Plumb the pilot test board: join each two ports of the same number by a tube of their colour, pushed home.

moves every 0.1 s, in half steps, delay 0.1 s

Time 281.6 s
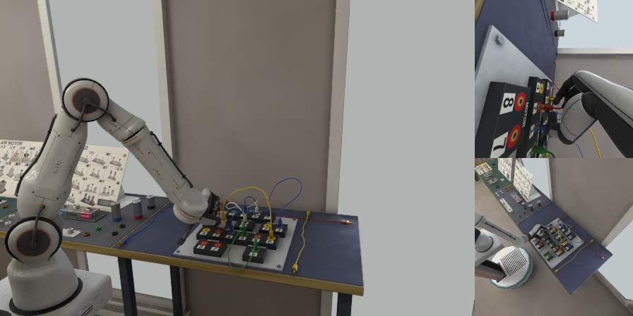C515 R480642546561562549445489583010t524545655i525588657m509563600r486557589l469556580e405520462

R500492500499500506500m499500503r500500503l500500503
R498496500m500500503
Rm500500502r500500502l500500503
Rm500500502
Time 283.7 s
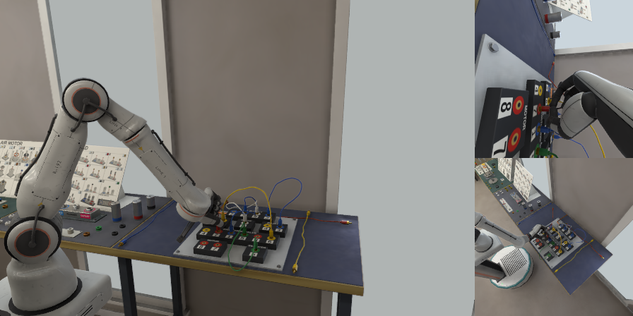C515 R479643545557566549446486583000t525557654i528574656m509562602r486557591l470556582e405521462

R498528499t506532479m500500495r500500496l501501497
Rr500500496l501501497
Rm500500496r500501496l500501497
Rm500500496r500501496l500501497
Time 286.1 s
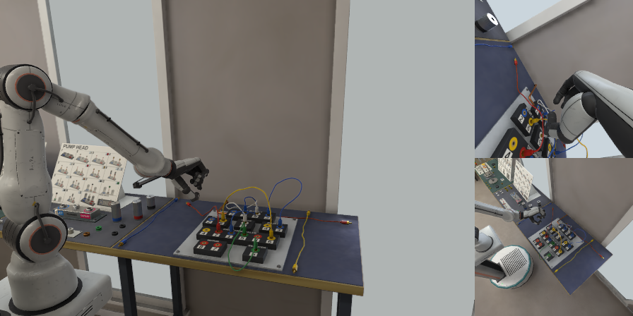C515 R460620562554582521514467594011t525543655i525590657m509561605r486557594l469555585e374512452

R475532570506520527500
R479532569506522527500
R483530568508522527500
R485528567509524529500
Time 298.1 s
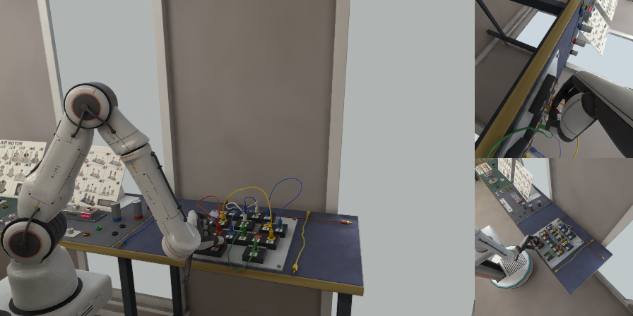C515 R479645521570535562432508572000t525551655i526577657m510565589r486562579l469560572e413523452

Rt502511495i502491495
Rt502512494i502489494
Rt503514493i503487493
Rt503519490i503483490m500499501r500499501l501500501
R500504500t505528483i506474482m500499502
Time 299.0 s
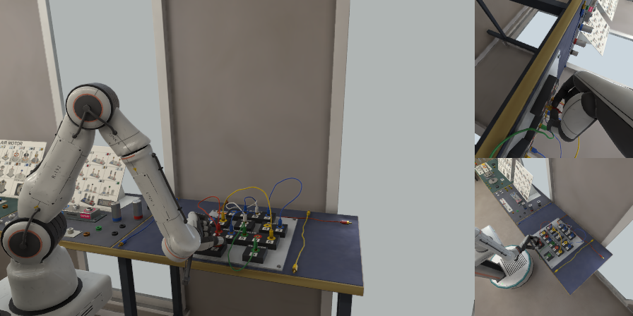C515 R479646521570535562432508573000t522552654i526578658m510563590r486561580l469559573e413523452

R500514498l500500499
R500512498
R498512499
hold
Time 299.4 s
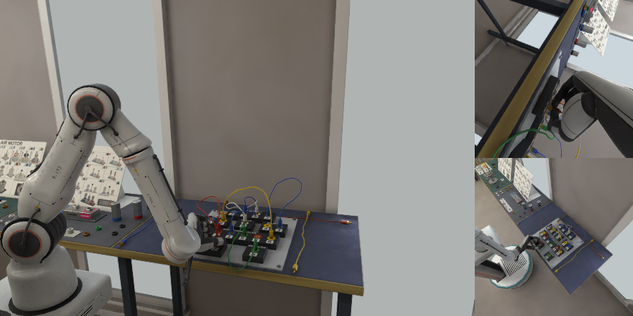C515 R479647520570535562432508572000t521553654i526578658m510564589r485561579l468559572e415524453

Rt508533479i508466474
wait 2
R500504498t505523488i505476485
R498498499t501506498i501494497
Rt500499500i500501500
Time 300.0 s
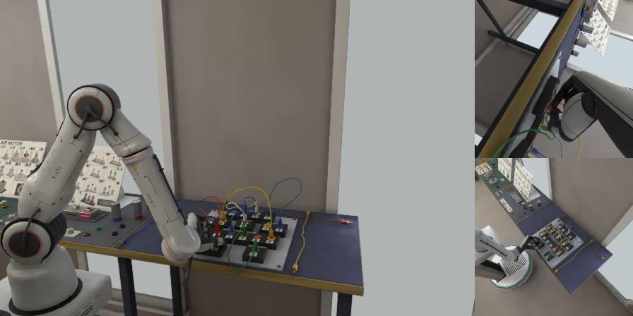C515 R479647520570535562432508572000t521553655i526578659m510564589r485561579l468559572e414524452

R500496500499500502500t500498500i500502500
R502490501491500512500i500502500
R505486503483500523500t500497500i500502500
R505482503480500529500t501493500i499508499m500499504r500499502l500499502
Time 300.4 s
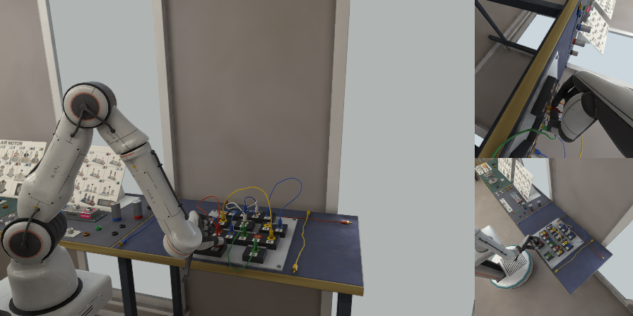C515 R479647520568543560431507572000t521551655i526581659m510564589r485561579l468559572e412523452

R505480503479502532500t502491500i499510498m500499508r500500505l502496504
R505478503477502532500t502495500i499506498m499499508r500498506l501498506
R505478503478502530500t502501500i500501499m499500509r500497510l502497506
R505480503481502525500i500498500m499499507l501499508
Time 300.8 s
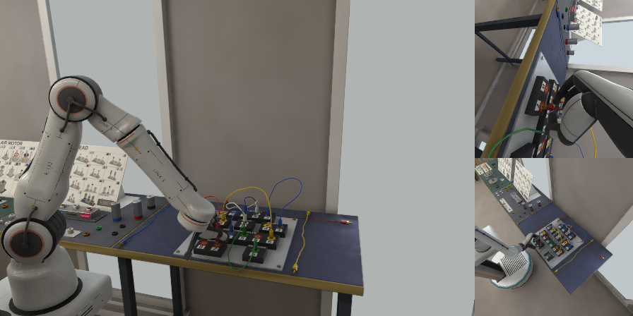C515 R480644520555566551431503572012t523543655i525589657m509563597r485560585l469556577e404519453

R503484503484502520500m500500503r500501504
R502488501491502514500m500500503r500500503
R500492500m500500503
R498496500499500502500l500500501
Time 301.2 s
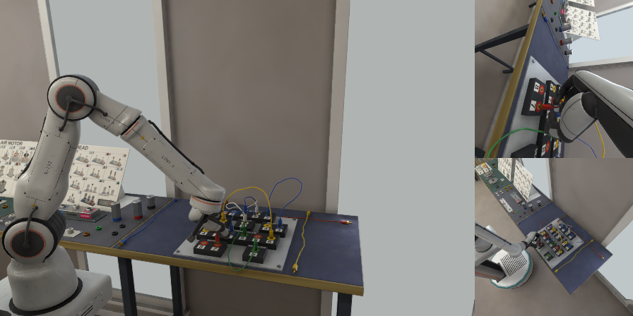C515 R480641521546577543431500573008t524546655i525588657m509562603r486558592l470555584e402518454

Rm500500502r500499501
hold
Rm500500501l501500500
hold
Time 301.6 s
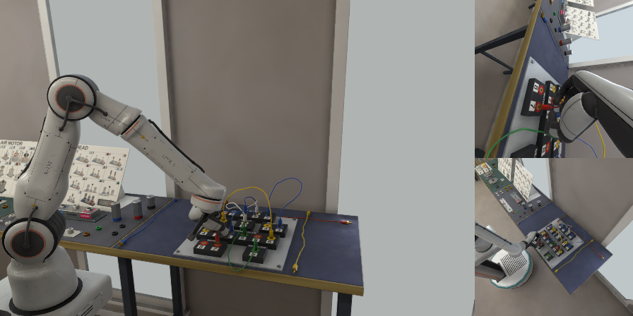C515 R480641521546578543431500573008t524546655i525588657m509562605r486557594l470555585e402518454

Rt500502500i500497500
R496498501t500505500i501494500
R494496501
Rt500504500i501494500
Rt500503500i500494500
R498504499i500494500
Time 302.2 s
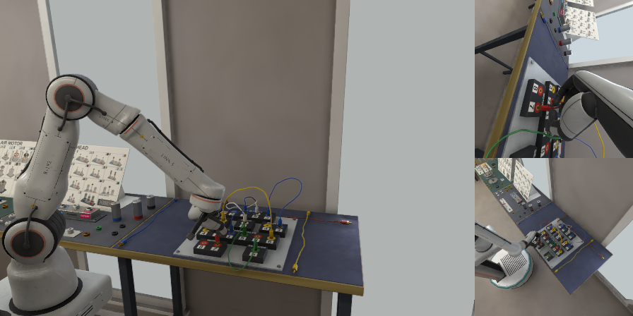C515 R479641521546578543431500573000t524551655i526582657m509562605r486557594l470555584e402518454

R498508499t500503500i500494500
R500508498t500504500i501494499
R500506498t500504500i501494499
R497508497t500505499i501494498
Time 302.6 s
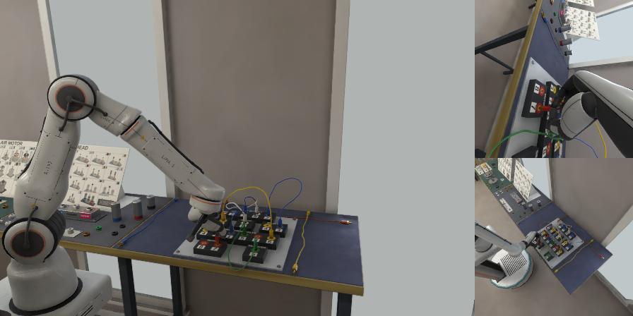C515 R479642521546578543431500573000t524554655i526576657m509562605r486557594l470555584e402518454

R497510497
R497514497t501506497i501494497
R498520499t503518490i504482489m500500496r500501497l500501497
R498522500t505529481i507473480r500500496l501500496
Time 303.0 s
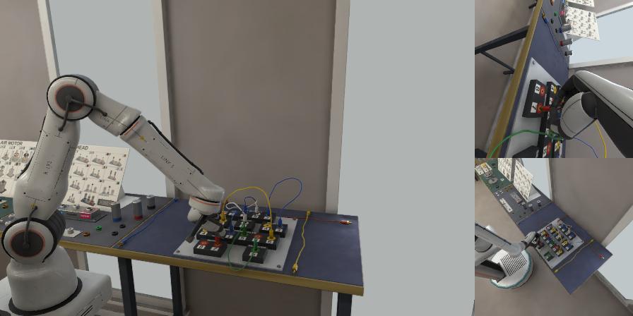C515 R479642520546578543431500573000t524556655i527574657m509562605r486557594l470555584e403518454

R499526502t505532479i507470478m500500495r500500496l501501496
R501528504m500500495r500500496l501501496
R500532502r500500496l501501496
Rm500500496r500501496
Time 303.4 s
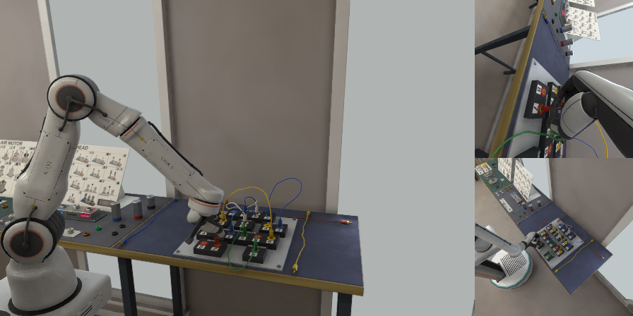C515 R478643520546578543431500573000t525557653i527573655m509562599r486557589l470556580e403519454

Rm500500496r500501496l500501497
R497526503m500500496r500501496l500501497
Rm500500496r500501496l500501497
Rm500500496l500501497
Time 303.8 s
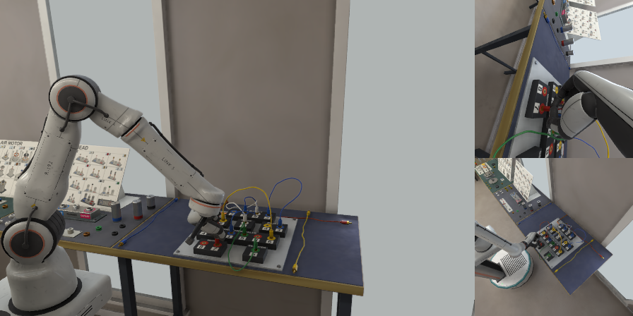C515 R479644520546578543431501573000t525557653i527573655m509562594r486558584l470558575e404519454

R497524503t505531481i507471480
R498516500t503521487i504481487m500500502r499500502l501500502
R498508500t500502497i500500497m500499507r500499503l501498507
R498502500502500500500t499488502i498514501m499500513r500499508
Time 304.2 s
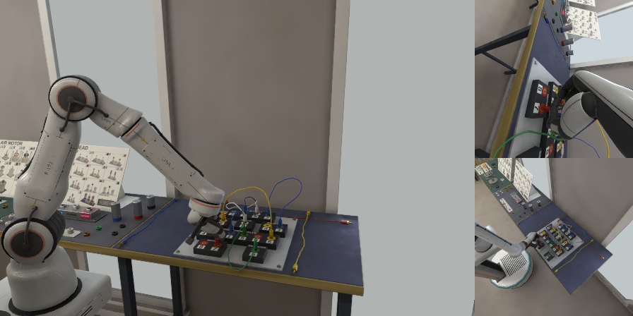C515 R479644520546578543431501573000t525557653i527573655m509562591r486559581l469558573e403519454

R498494499t499486502i497517502r500499506l501497505
R490474492504502499500t500485503i497517503l501498504
R487454487504504501500t500494501i499506501m500500503r500500503l500499503
R485430487507510504500t500499500i500499500r500500503
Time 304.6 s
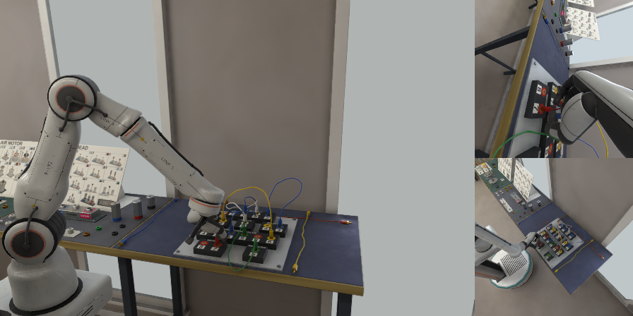C515 R478642519546578543432500573011t524544655i525590656m509562604r486557589l470555581e402518454

R488414491510516508500t500502500i500498500r500500503l500500502
R491402498512520509500i500498500r500500503l500501502
R493396504515524511500t500501500
R495396512517526512500
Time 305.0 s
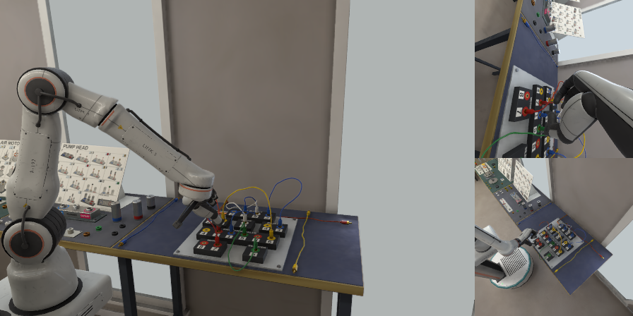C515 R475624517547577544440491580012t524543655i524591657m509561605r486557593l470555584e387514450

R494396520521528511500
R490404529521528511500
R486416536521530511500
R478434548522530513500
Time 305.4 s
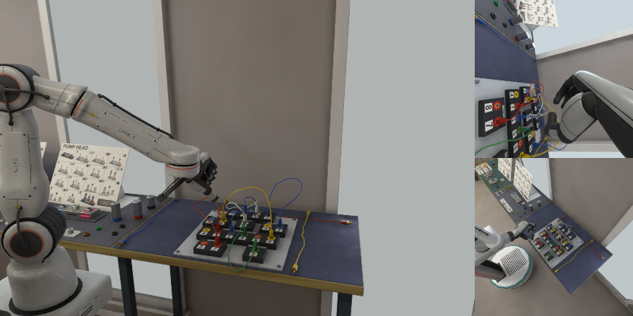C515 R474603521549575544459475588011t524544655i525590657m509561605r486557594l469556585e371512446

R473454558522528513500
R466476572522528515500
R460498581521526518500
R457520588517524519500
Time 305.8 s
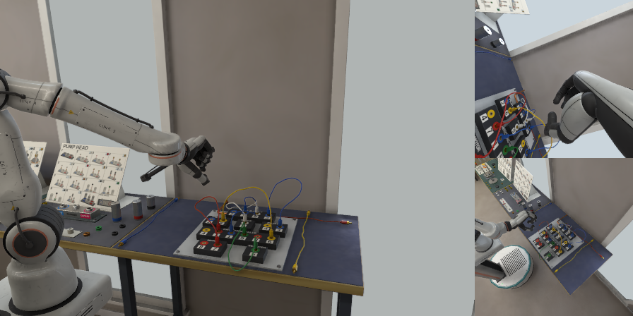C515 R469592534551574544483458589011t524544655i525590657m509561605r486557594l469556585e359513442

R458532590515524519500
R463540587511522520500
R466546582509520522500
R471546577509518522500
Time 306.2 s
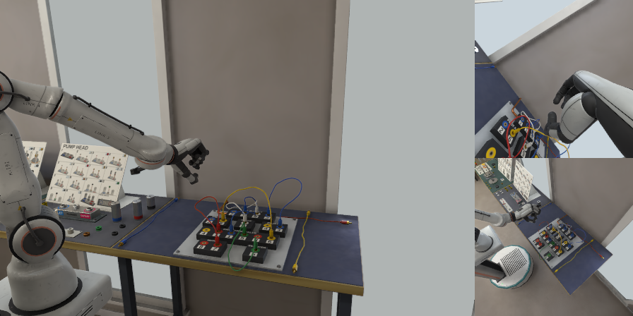C515 R460598553547577542507449586011t524544655i525590657m509561605r486557594l469556585e362512440

R473546576509518522500
R476546573507520523500
R478546571507520523500
R478546571507520523500
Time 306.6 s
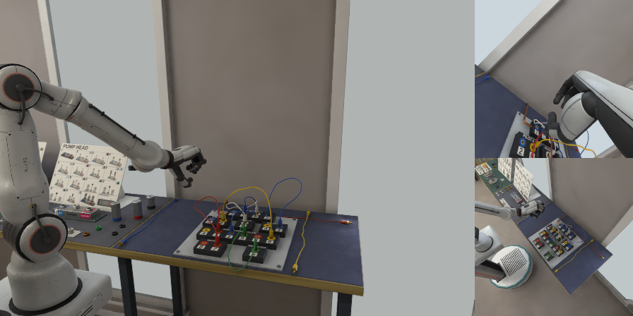C515 R455607569539583541529447580011t524544655i525590657m509561605r486557594l469556585e372512448

R480546571507520523500
R479546569507522523500
R477546569507524523500
R473546570506524525500
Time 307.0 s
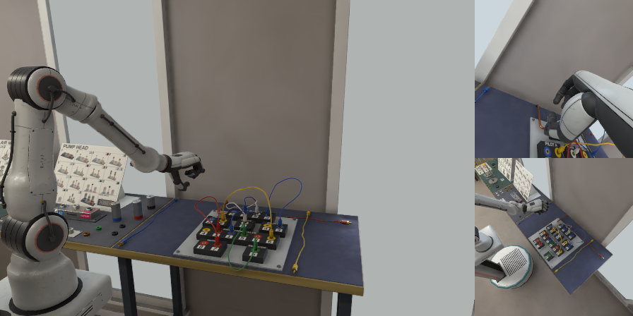C515 R450617584529587540550451571011t524544655i525590657m509561605r486557594l469556585e379514462

R471544570506524523500
R471542568505526521500
R469542567505528521500
R466540566503528522500
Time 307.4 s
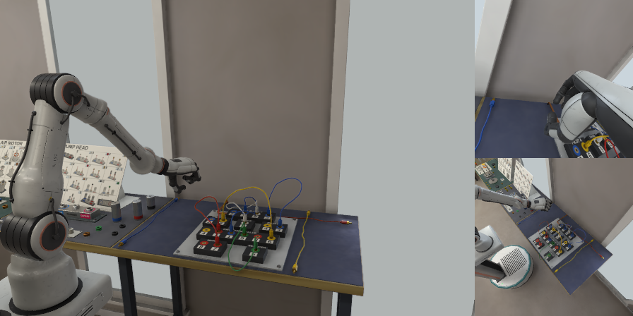C515 R444627600520590539571459557011t524544655i525590657m509561605r486557594l469556585e382518477

R464538564501528520500
R461536563501528520500
R459536561501528522500
R458534559499530523500
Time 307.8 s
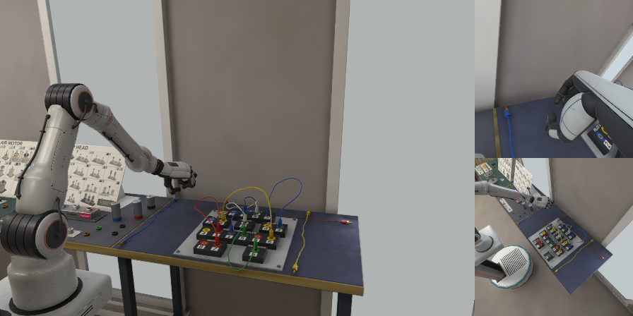C515 R436636614513592537588472539011t524544655i525590657m509561605r486557594l469556585e381526493

R456536560497530523500
R456540558499528523500
R463540546498522519500
R474532529499514513500
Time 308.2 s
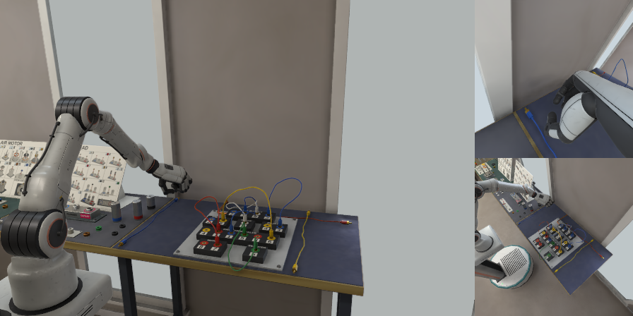C515 R426644627505594534598488519011t524544655i525590657m509561605r486557594l469556585e378536507

R489516513499506506500
hold
R501498498
hold
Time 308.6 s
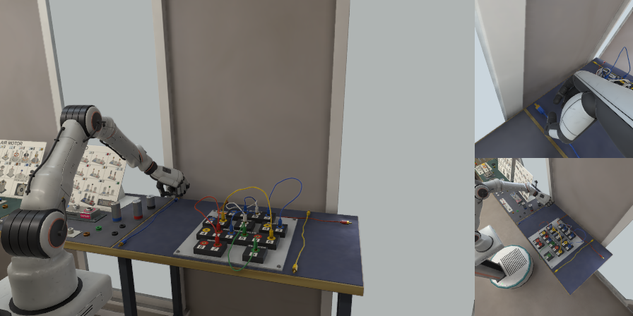C515 R422649631501595532599494512011t524544655i525590657m509561605r486557594l469556585e378542512

hold
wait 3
R503496497
hold
hold
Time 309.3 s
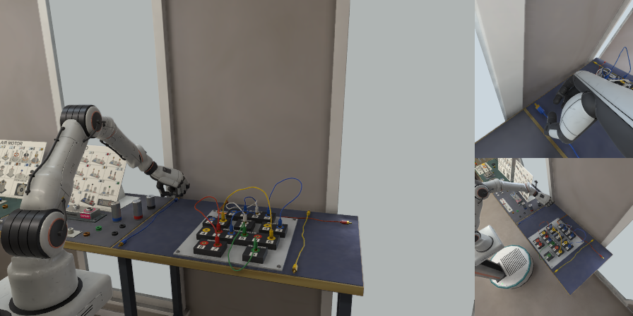C515 R423649631501595532599494513011t524544655i525590657m509561605r486557594l469556585e378541512

hold
R500508508
R500516518
R500524527
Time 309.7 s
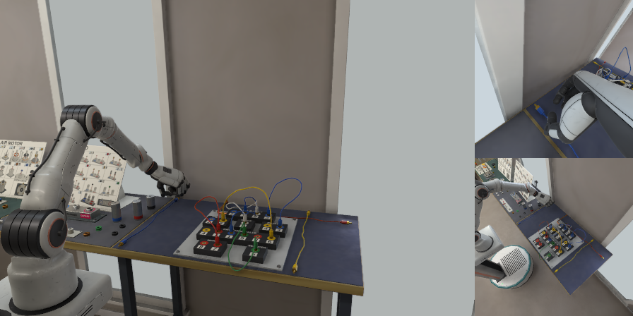C515 R423650632501595533599494513011t524544655i525590657m509561605r486557594l469556585e378542513

R501526529502500501500
R499528523
R500526516
R498520511
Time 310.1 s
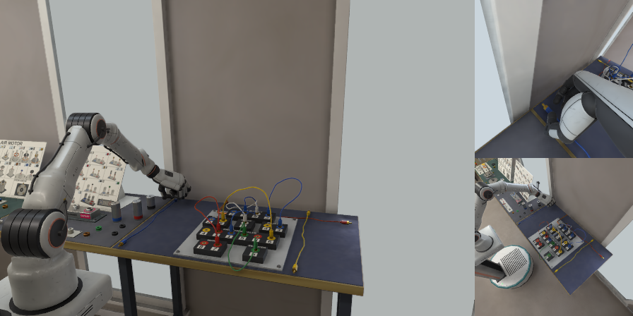C515 R423656638500595532599495512011t524544655i525590657m509561605r486557594l469556585e378549518

R499516504
hold
hold
hold
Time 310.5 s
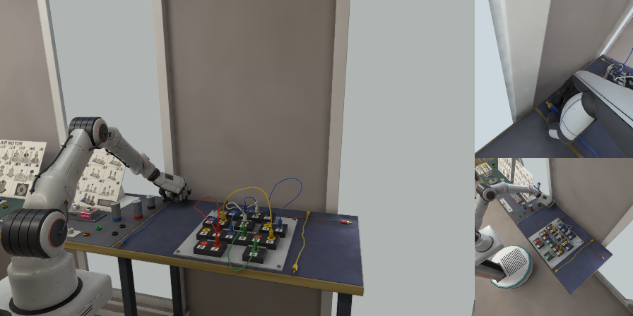C515 R422659640500594533599495512011t524544655i525590657m509561605r486557594l469556585e378552520

Rt500502500i500497500
Rt500504500i501495500
Ri501494500
Rt500504500i501494500
Ri500494500
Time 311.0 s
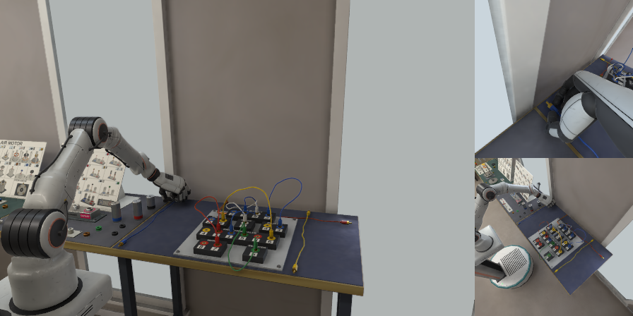C515 R422659640500594533599495512006t524547655i525586657m509561605r486557594l469556585e378552520

Rt500503500i500494500
Rt500499499i500499499
Rt501502498i501496497m500501499r500500499l501500499
Rt500504498i501495497m500500498r500500498l501500498
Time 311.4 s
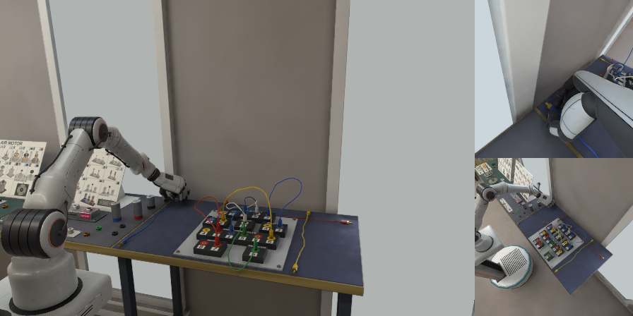C515 R422659640501594533599495512001t524549655i525582658m509561605r486557594l469556585e378552520

Ri501495498m500500497r500500497
Rt500504499l500500498
Rt501504499i501496499m500500498r500501498l500500498
Rt501505498i501495498r500501498
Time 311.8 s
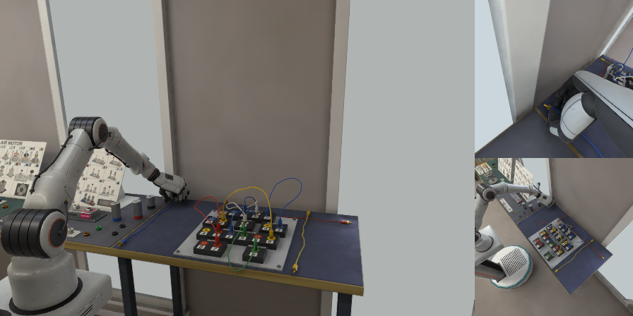C515 R422659640501594533599495512000t524550654i526579656m509561602r486557591l470556583e378552520

Rt501506498i501494498m500500498l500500498
R501498498i501493497r499500498
R504486493498498499500t501507498
R513472487493496497500t501508497i501492496m500500498l500501499
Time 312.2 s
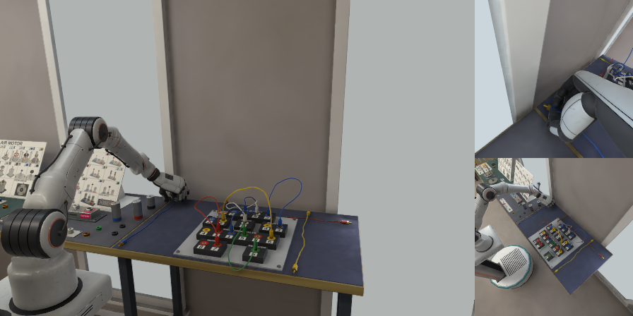C515 R422659640501594533599495512000t524551654i527578656m509562600r486558589l470556580e378552520

R529464477484494493500t501509497i501492496r500501498l501501499
R544470469475492489500t502510496i502491495m500501498l501501498
R556478466470490486500i502490495m500501498r500501498
R558486466468490485500t502511495i502489494m500501497r500501498l500500498
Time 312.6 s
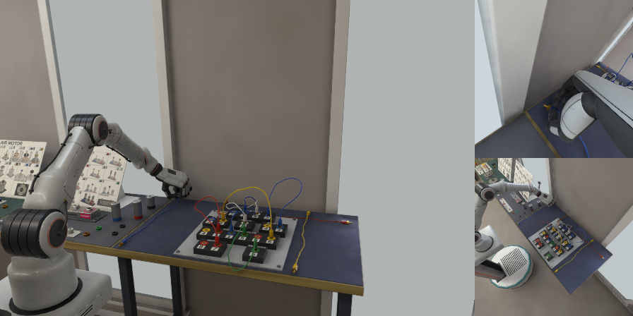C515 R428654635504597522598492517000t524551654i527578657m509562598r486558587l470557579e380549518

R560488465466488485500r500501498
R558486466466488485500t502512494i501488493m500500498r500501498l500500498
R559482463466490485500m500500498r500501498l501501498
R559476463466490485500
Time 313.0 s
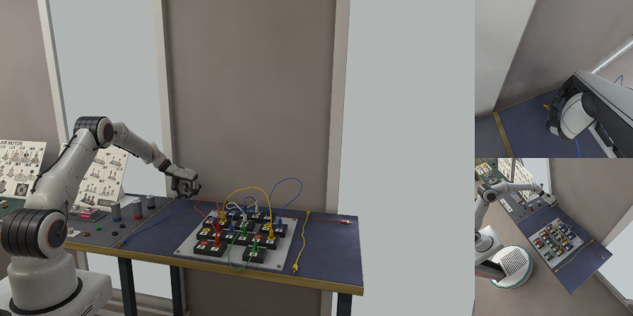C515 R441651626513599498595488528000t524551654i526578657m509563595r486559585l469557577e384552519

R559472463466490487500t503514494i503487493m500500498r500500498
R559472462466488485500t503514493i503486492m500500498r500500498l500501499
R561470463466488485500t503515493m500501498l500501498
R561470463466488485500i502485491m500501498r499501498
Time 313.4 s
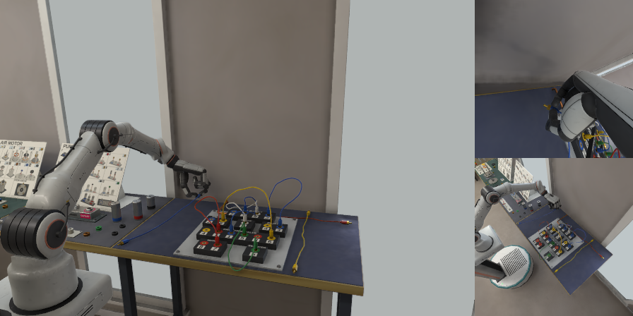C515 R455645617524594475591487539000t525552654i527578657m509563593r486560583l470558575e387555520

R562478465468488485500
R564482464468488485500t503516492i503484491m500500498r500501498l500500499
R562484465466490487500
R557486464466490487500
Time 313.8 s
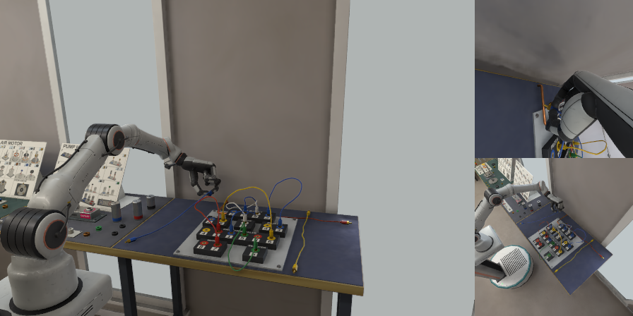C515 R469640608536581455586490551000t524552655i526578657m509564591r486560581l469559573e391558521

R556488460466490485500
R552488459466490485500
R550488458466490485500
R547492456466488485500
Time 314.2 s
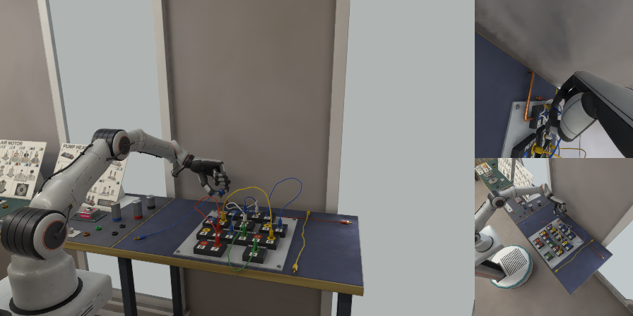C515 R482636600547564439581496558000t524552655i526578657m509564590r486561580l469559573e395563523

R544502453466488487500
R541512455469490489500
R531524466477494491500
R519532477488496495500
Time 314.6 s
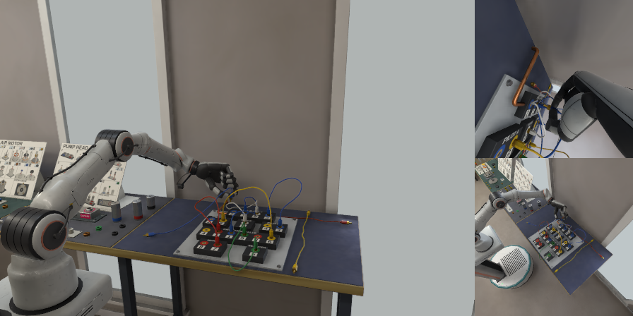C515 R492635590557543430576505565000t524552655i526578657m509564590r486561580l469559573e398563522

R507520488495498497500
hold
Rt502517492m500500499r499501499
hold
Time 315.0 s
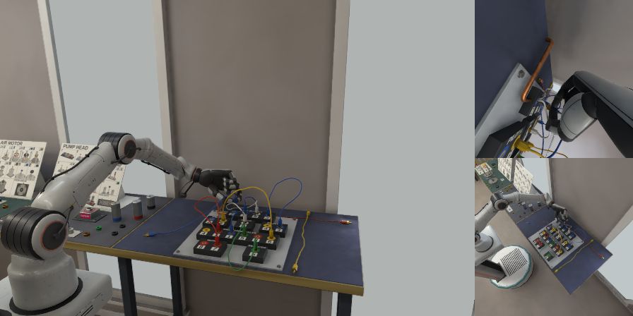C515 R495640587559537428575507565000t524552655i526578657m509564590r486561580l469559573e399565522

hold
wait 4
R498510500
R497520503498498499500
R496522501
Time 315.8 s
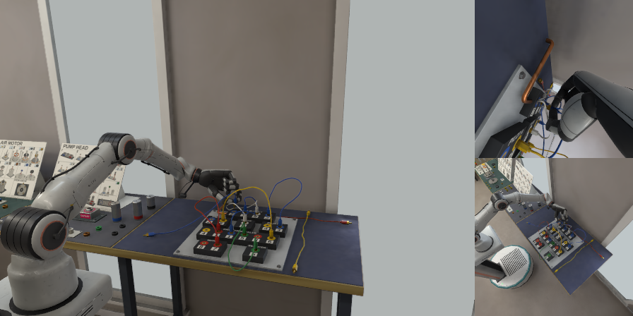C515 R495641587559537428575507566000t524552655i526578657m509564589r485561580l469559573e399566523

R496514499
R498510499
R498510499
R498508499
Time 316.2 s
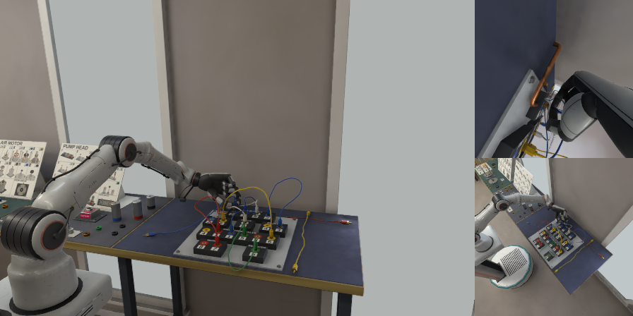C515 R494644587560536428575507566000t524552655i526578657m509564589r485561580l469559573e399568524

R498504499
R500504498
Ri504483490
hold
hold
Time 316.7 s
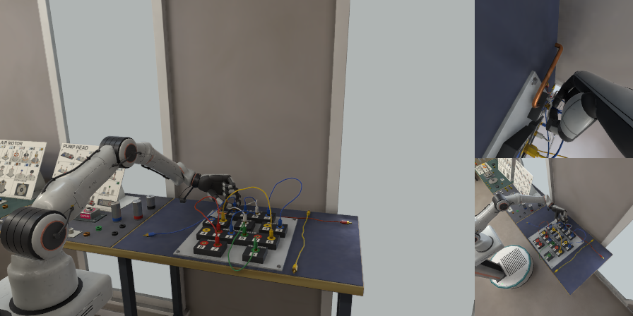C515 R494645588560536428575507566000t524552655i526578657m509564589r485561580l469559573e399569524

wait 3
R499504496
R497506495t504526486i505475484m500500501
R497510495t506533479i508468476
R497514495t506534479
R496518493t506534478i508467475
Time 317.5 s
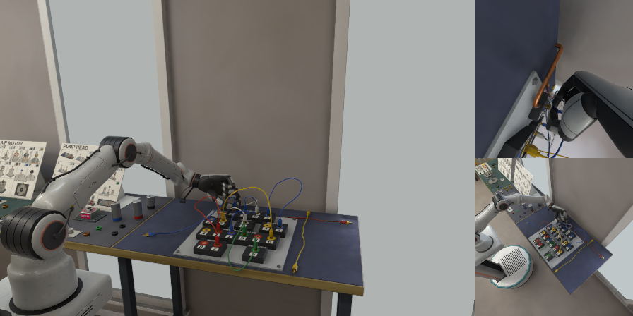C515 R494646587560536429575507566000t524553655i526578658m509564589r485561580l469559573e399569524

R496516493
R496516493m500500499
hold
hold
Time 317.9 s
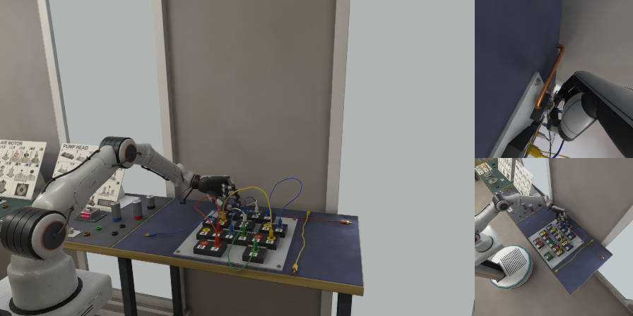C515 R494647587560536429575506566000t523554655i526579658m509564589r485561580l469559573e399569524

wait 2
R499506496t507532480i508467476m500500501
R500500498t505521487i505478485m500499505r500498503l501499502
R498498499t502504496i501497495m500500510r501495506l501497508
R497496497500500502500t501493500i499508499m500499508r500497512l502496508
R499492496512502509500t501492500i499509499m499499511l501498508
